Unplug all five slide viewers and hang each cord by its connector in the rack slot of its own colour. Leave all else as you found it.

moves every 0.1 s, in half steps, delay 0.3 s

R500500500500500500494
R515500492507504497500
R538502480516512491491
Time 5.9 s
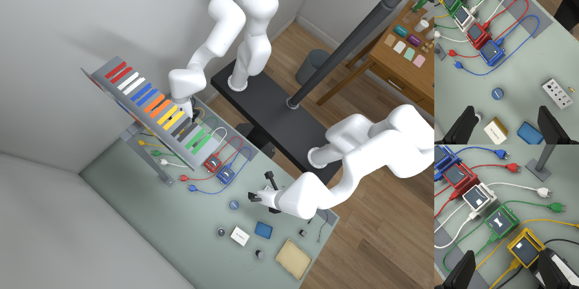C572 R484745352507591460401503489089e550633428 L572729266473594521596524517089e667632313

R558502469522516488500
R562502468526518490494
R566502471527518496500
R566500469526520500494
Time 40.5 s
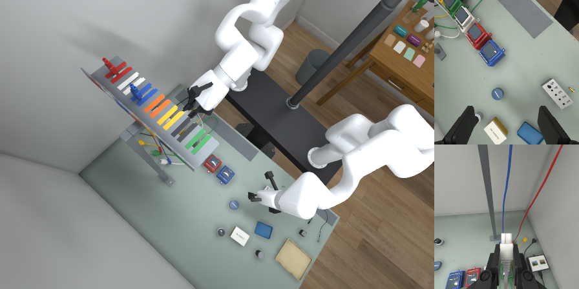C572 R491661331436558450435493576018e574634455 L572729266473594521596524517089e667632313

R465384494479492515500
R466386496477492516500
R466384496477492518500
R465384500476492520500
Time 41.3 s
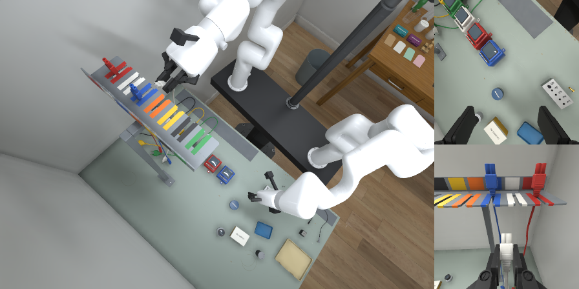C572 R477615329435528430427500568018e568633453 L572729266473594521596524517089e667632313

R492452501488498512500
R494470501
R498486500497500504500
hold
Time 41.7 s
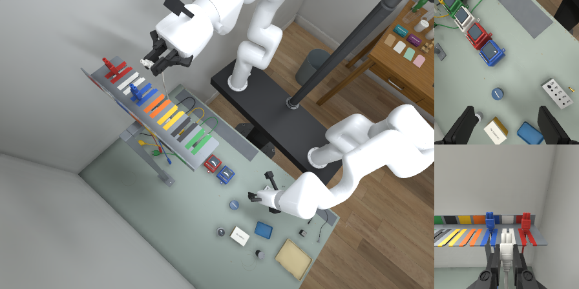C572 R473599329435512425424500566018e565632450 L572729266473594521596524517089e667632313

hold
hold
hold
hold
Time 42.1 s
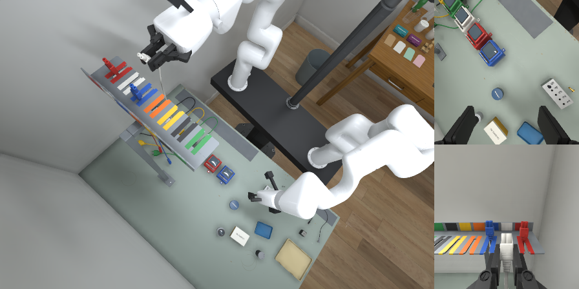C572 R473596329435509425425500566018e564632449 L572729266473594521596524517089e667632313

hold
hold
hold
hold
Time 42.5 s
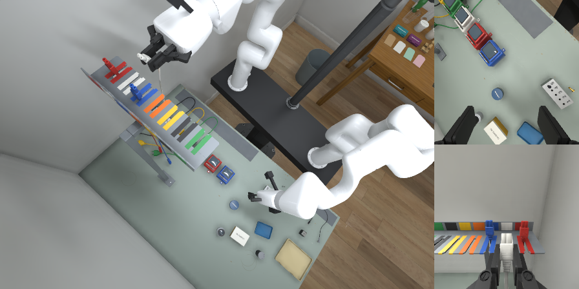C572 R473596329435509425425500566018e564632449 L572729266473594521596524517089e667632313

R481500479
R464502459
R456508446
R461504455
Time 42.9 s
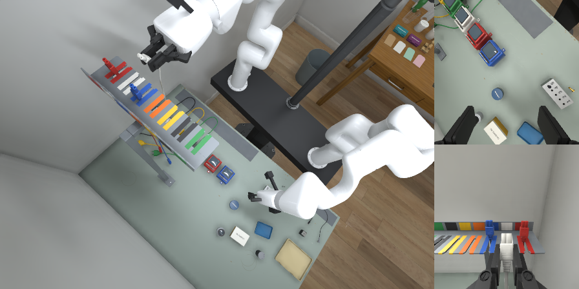C572 R473596329435509425425500566018e564632449 L572729266473594521596524517089e667632313

R466498464
R467506466
R478506474
R487502484498500500510
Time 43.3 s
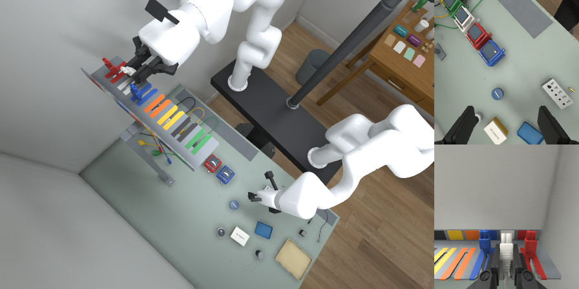C572 R465596320435509425425500566018e559631440 L572729266473594521596524517089e667632313

hold
hold
hold
hold
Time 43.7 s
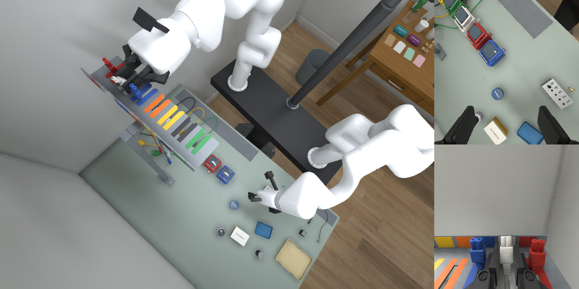C572 R461597315435509425424500565027e556631433 L572729266473594521596524517089e667632313

hold
R500500500
hold
hold
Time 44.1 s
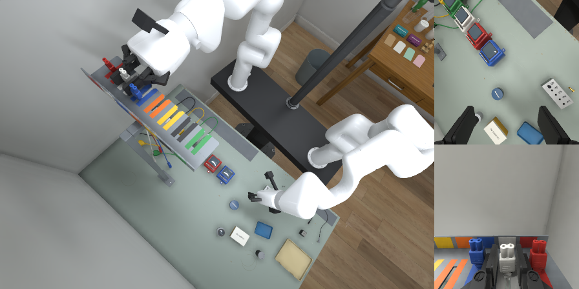C572 R461597315435509425424500566028e556631433 L572729266473594521596524517089e667632313

hold
hold
R502500502
R514498515
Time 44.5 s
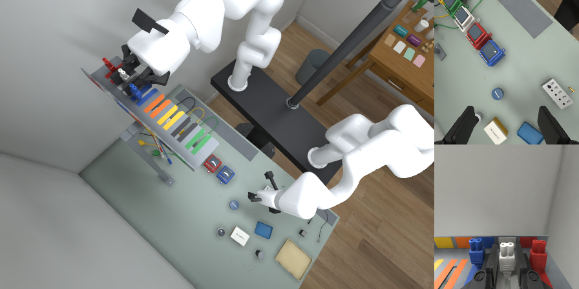C572 R461597315435509425424500566028e556631433 L572729266473594521596524517089e667632313

R527496531
R542492552
R550498561
R560506567e537506581
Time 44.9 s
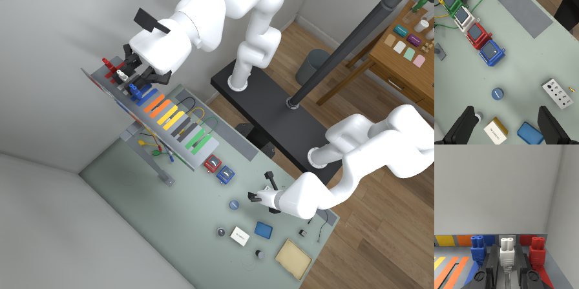C572 R462597317435509425424500566028e556631434 L572729266473594521596524517089e667632313

R560518565502500498508
R548548555507500493500
R536578541512502488500
R526602527517502485500
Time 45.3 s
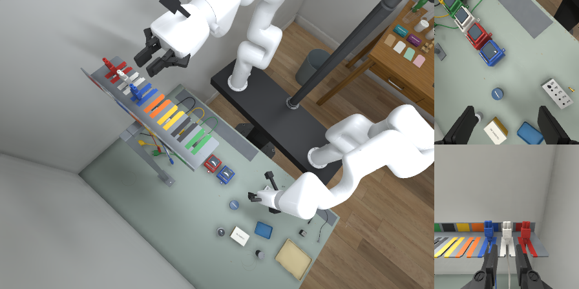C572 R473597329435508425424500566028e563632448 L572729266473594521596524517089e667632313

R519610521519504483500
R516612515521504483500
R514616513523506482500
R516616515525504482500
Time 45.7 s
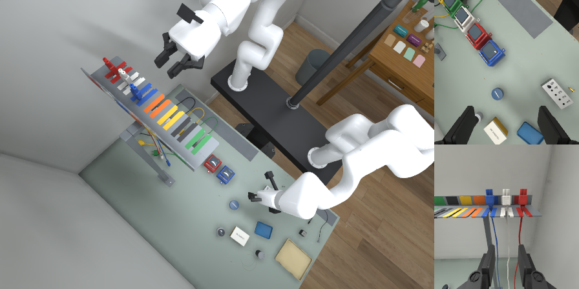C572 R480613337435519427425501567036e570635460 L572729266473594521596524517089e667632313

R514616515523504482500
R514616515523504484500
R514614513521502483500e498504510
R516614513521500483500e494504511
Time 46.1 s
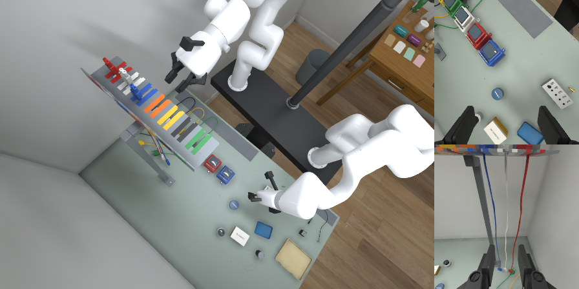C572 R483636340436538433427499569036e574637464 L572729266473594521596524517089e667632313

R513614516519500483500e492502509
R518614513515498484500
R516612515513498484500
R516614515509496483500
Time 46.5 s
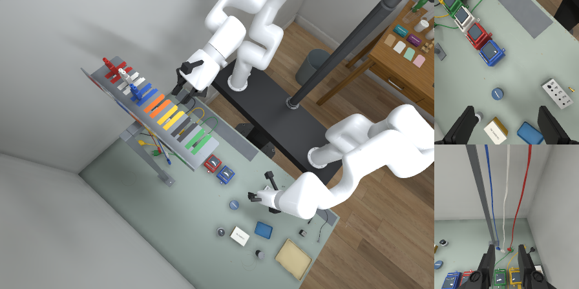C572 R486660343440554441428497570036e574637466 L572729266473594521596524517089e667632313

R516612513505494483500
R516616515501494484500
R516612513496494487500
R518612513492496488500
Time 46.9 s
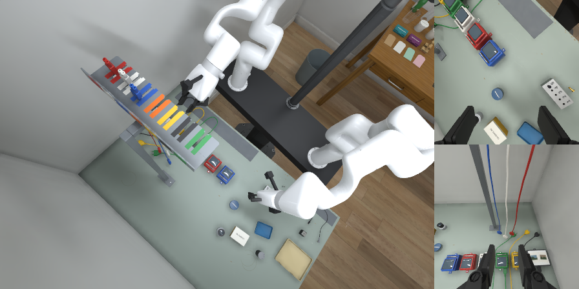C572 R489682346448565444427499568036e573638467 L572729266473594521596524517089e667632313

R515614517490496488500
R518612515489496492500
R518612515491498494500
R518614513496498497500
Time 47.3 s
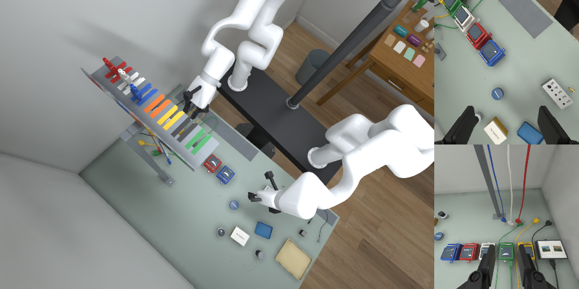C572 R492705348456568441425508565036e571636464 L572729266473594521596524517089e667632313

R515616517504498499500
R514614515514498498500
R513612516522498500500
R512606514531500497500
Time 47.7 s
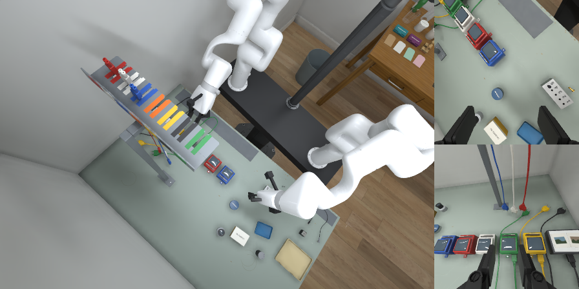C572 R496727352460567437424514563036e566632449 L572729266473594521596524517089e667632313

R509596516536500494500
R509576510537502486500
R507560509534502481500
R508534501521502485500
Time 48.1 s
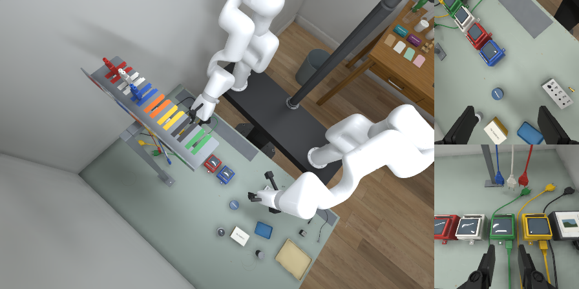C572 R498749355462577449424505564036e556632430 L572729266473594521596524517089e667632313

R504520501
hold
R500504500
hold
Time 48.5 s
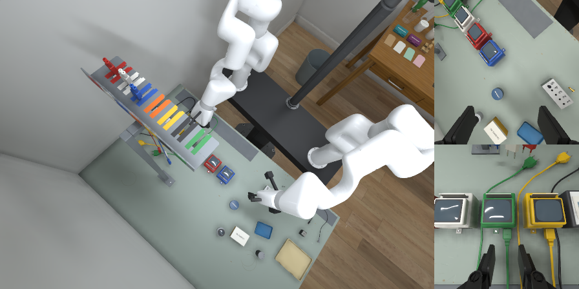C572 R500760356470589465424500565036e553633424 L572729266473594521596524517089e667632313

R500500500
hold
hold
hold
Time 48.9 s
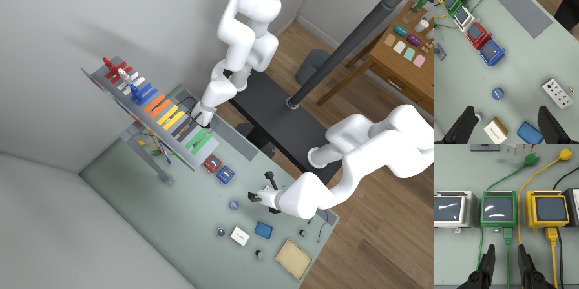C572 R500760356470589465424500565036e553633423 L572729266473594521596524517089e667632313

R498498500
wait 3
R488524488
R477548478
R478558476
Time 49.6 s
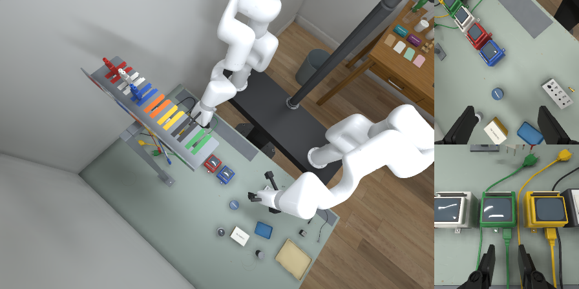C572 R500760356470589465424500565036e553633423 L572729266473594521596524517089e667632313

R487542482
R494528489
R495516495
hold
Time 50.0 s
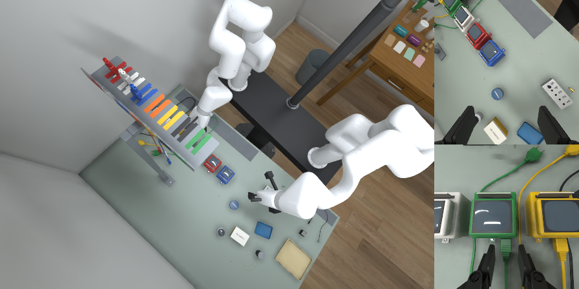C572 R496768353470589465424500565036e545637415 L572729266473594521596524517089e667632313

hold
hold
R500500500500500500464
hold
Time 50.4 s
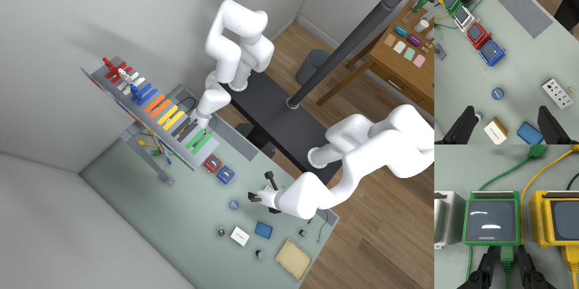C572 R495771351470589465424500565036e541640411 L572729266473594521596524517089e667632313

hold
hold
hold
hold
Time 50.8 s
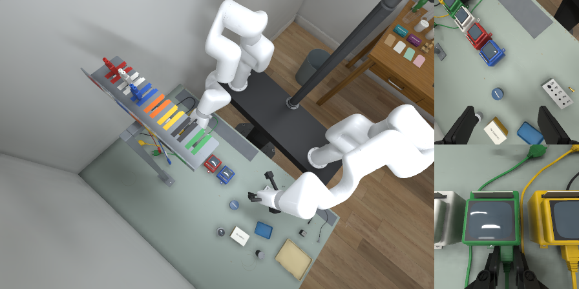C572 R495771352470589465424500566018e541640411 L572729266473594521596524517089e667632313

R502500502
R507500507
R515500517
R526500529
R532494538
R534486540
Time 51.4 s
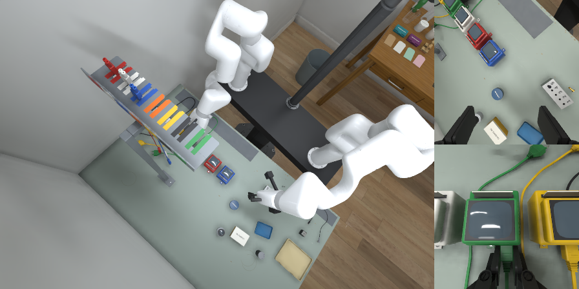C572 R495771352470589465424500565018e541639411 L572729266473594521596524517089e667632313

R517464519495500503500
R506440503484498509500
R501416496477498514500
R494394485473498516500
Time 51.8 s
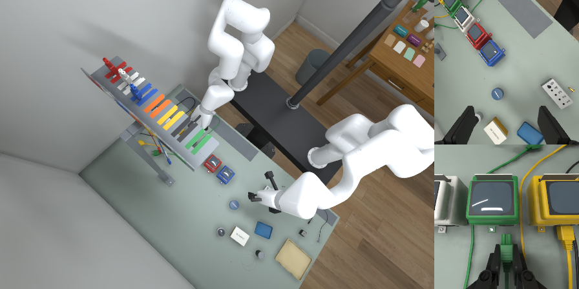C572 R500770357470589465424500565018e543637414 L572729266473594521596524517089e667632313

R496384477476496512500
R494380475480498509500
R495380471487498504500
R498382465494500501500
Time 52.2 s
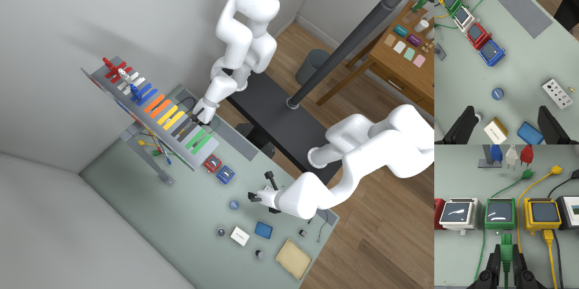C572 R501754356463580453424502564018e553632426 L572729266473594521596524517089e667632313

R494382462496500497500
R498386461497500495500
R497382459497500493500
R501386458501500492500
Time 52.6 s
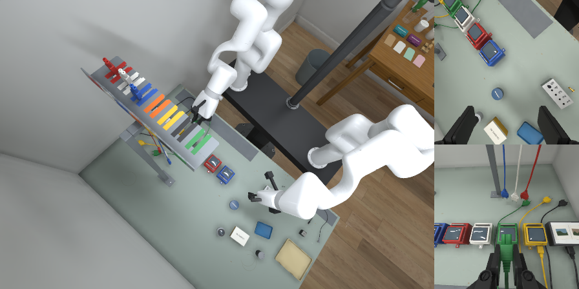C572 R499731351460573445423505563018e570632445 L572729266473594521596524517089e667632313

R499384455503500494500
R501388456503498496500
R502386452502498500500
R504386450503498505500
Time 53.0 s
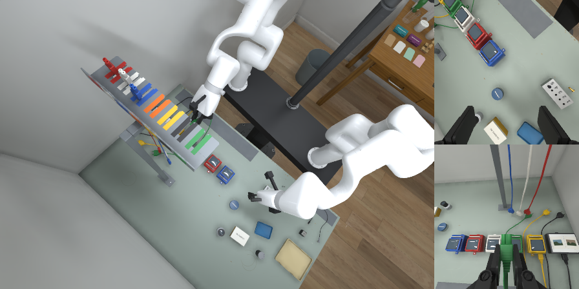C572 R499708343462574444423509563018e571635459 L572729266473594521596524517089e667632313

R504392450503500509500
R504388450500502512500
R504386452497504516500
R508390451495504519500
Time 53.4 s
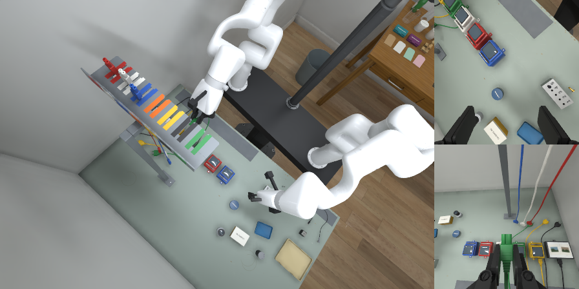C572 R499685334463575445423508563018e570634458 L572729266473594521596524517089e667632313

R510388451492504521500
R508388451488506522500
R510388451484506522500
R512390451482504523500
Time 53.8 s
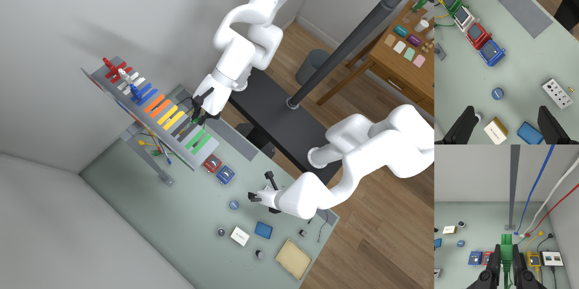C572 R501663324455570445423501564018e571633453 L572729266473594521596524517089e667632313

R514386452478504525500
R516386452476502524500
R518386452472500524500
R518384454470498523500
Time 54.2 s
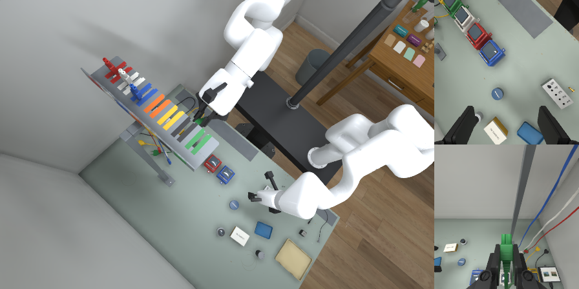C572 R503640314443557441426496567018e570632446 L572729266473594521596524517089e667632313

R522390457468496523500
R521400461470494521500
R518414468473494518500
R512430478477496514500
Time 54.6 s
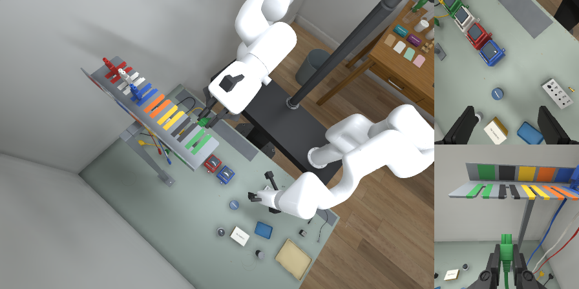C572 R506617304435535432427497568018e569631440 L572729266473594521596524517089e667632313

R511454486484496511500
R506470491490498509500
R503486496
hold
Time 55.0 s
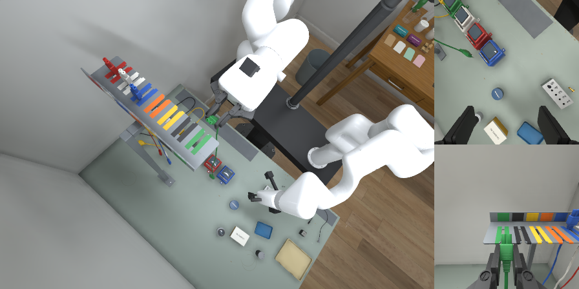C572 R509600298435514426425500566018e567631436 L572729266473594521596524517089e667632313

hold
hold
hold
hold
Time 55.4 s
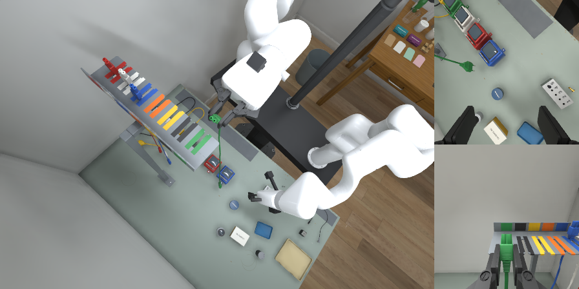C572 R510596297435509425424500566018e566631435 L572729266473594521596524517089e667632313

hold
R500502500
hold
hold
